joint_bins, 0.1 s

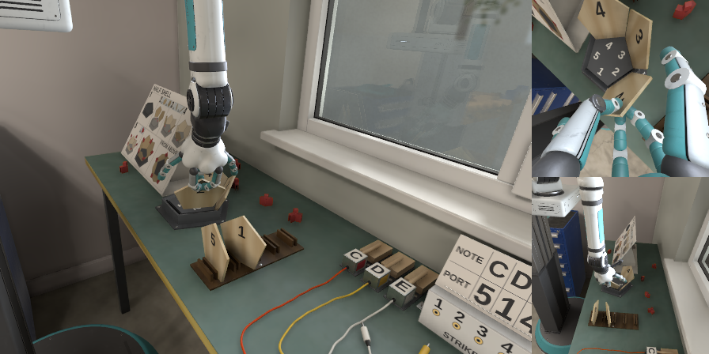R joints 45 64 112 56 29 8, 381 -177 145, 13 43 -89, -28 -85 -45, 2, tips 0 -8 145, 89 -29 145, 6 7 146, -6 7 146, -90 -29 145. Torso joints 986. Base. Camera 50 -834 486, 58 71 -40, 79 -60 7

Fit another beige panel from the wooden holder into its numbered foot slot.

126 132 126 132 127 126 25 128 128 128 128 128 128 128 128 128 128 128 128 128 128 128 128 128 128 128
